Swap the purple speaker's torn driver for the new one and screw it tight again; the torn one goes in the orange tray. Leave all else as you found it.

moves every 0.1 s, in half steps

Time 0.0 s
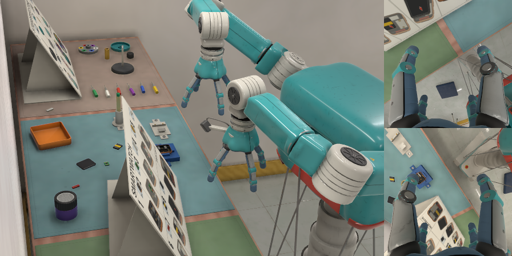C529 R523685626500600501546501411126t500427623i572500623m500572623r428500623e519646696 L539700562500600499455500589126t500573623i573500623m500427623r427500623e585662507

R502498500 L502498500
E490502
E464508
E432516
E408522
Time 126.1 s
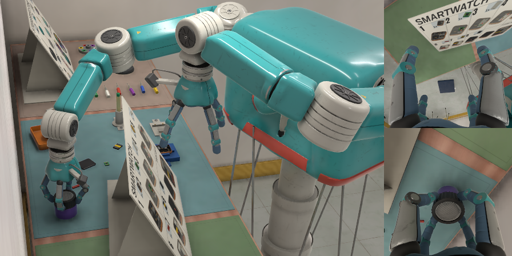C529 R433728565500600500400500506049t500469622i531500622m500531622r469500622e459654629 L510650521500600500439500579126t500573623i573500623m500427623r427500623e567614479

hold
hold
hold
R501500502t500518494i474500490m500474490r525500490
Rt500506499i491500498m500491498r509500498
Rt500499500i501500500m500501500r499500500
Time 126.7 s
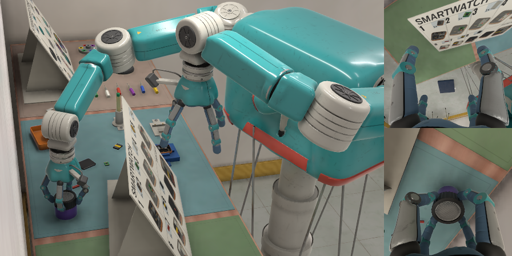C529 R433729565500600500400500505050t500469622i532500622m500532622r469500622e459654629 L510650521500600499439500579126t500573623i573500623m500427623r427500623e567614479

R501498502t500498500i502500500m500502500r498500500
R501490502t500497499i503500500m500503500r497500500
R501480502t500497500i503500500m500504500r497500500
R500468500t500488500i513500500m500512500r488500500
R499460503t500489501m500512501r488500501
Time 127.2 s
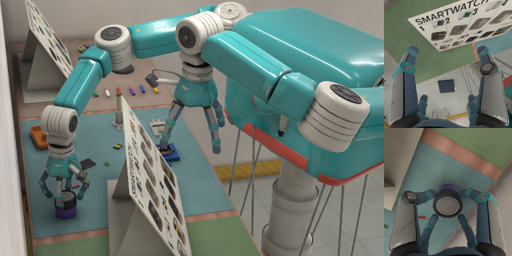C529 R433725565500600500400500505061t500463622i537500623m500537622r463500622e459653629 L510650521500600500439500579126t500573623i573500623m500427623r427500623e567614479

R500442504t500491501i510500501
R499426507
R499414513t500498500
R500414517e493452526
R500430517e496458521
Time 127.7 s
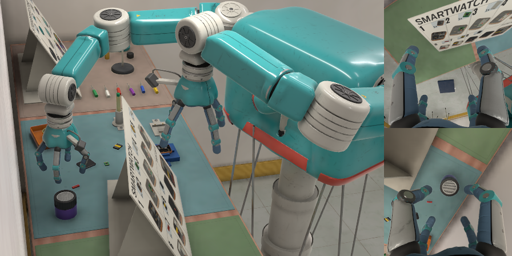C529 R433704568500600500400500505080t500453623i547500623m500546623r454500623e457643635 L510650521500600500439500579126t500573623i573500623m500427623r427500623e567614479

R501448513
R501472508
hold
hold
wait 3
R502498499
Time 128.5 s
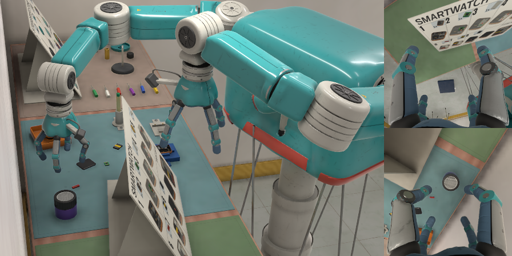C529 R433700569500600500400500505080t500453623i547500623m500547623r454500623e456639637 L510650521500600500439500579126t500573623i573500623m500427623r427500623e567614479

hold
hold
hold
hold
hold
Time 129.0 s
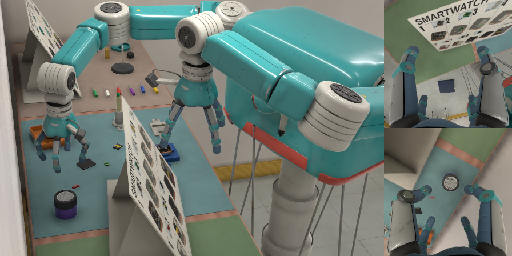C529 R433700569500600500400500505080t500453623i547500623m500547623r454500623e456639637 L510650521500600500439500579126t500573623i573500623m500427623r427500623e567614479

hold
hold
hold
hold
hold
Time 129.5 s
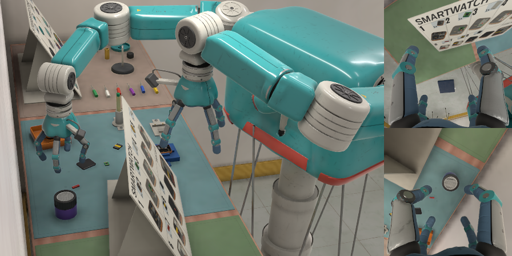C529 R433700569500600500400500505080t500453623i547500623m500547623r454500623e456639637 L510650521500600500439500579126t500573623i573500623m500427623r427500623e567614479

done
